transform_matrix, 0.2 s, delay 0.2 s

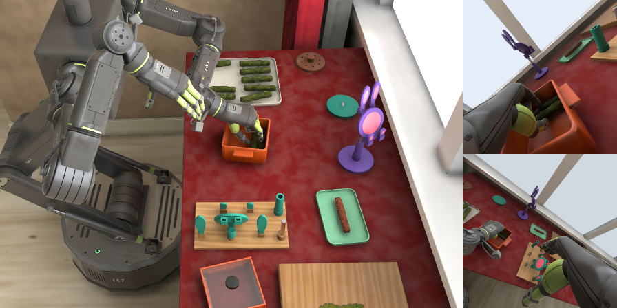R 299 -292 320, -1 0 -100, 100 -7 -1, 96, tips 15 -12 123, 21 106 124, 4 106 125, -13 107 122, -28 104 102. L 487 -126 30, 37 -3 -93, -92 9 -37, 12, tips 15 -28 124, 16 -66 125, 7 -45 64, -11 -42 57, -22 -41 52. Base. Camera 467 -1131 1142, -3 65 -76, 100 4 0
right matrix: 0.069 0.998 -0.006 0.299 0.998 -0.069 0.004 -0.292 0.003 -0.007 -1.000 0.320; gripper: 0.096; thumb: 0.015 -0.012 0.123; index: 0.021 0.106 0.124; middle: 0.004 0.106 0.125; ring: -0.013 0.107 0.122; little: -0.028 0.104 0.102
left matrix: -0.097 -0.923 0.372 0.487 -0.995 0.092 -0.032 -0.126 -0.005 -0.373 -0.928 0.030; gripper: 0.012; thumb: 0.015 -0.028 0.124; index: 0.016 -0.066 0.125; middle: 0.007 -0.045 0.064; ring: -0.011 -0.042 0.057; little: -0.022 -0.041 0.052
base: 0.000 0.000 0.000

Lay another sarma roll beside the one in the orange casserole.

right matrix: 0.069 0.998 -0.006 0.299 0.998 -0.069 0.002 -0.293 0.002 -0.007 -1.000 0.320
left matrix: -0.177 -0.960 0.215 0.479 -0.984 0.174 -0.035 -0.106 -0.004 -0.218 -0.976 0.087; middle: 0.007 -0.044 0.070; ring: -0.011 -0.042 0.060; little: -0.022 -0.041 0.054
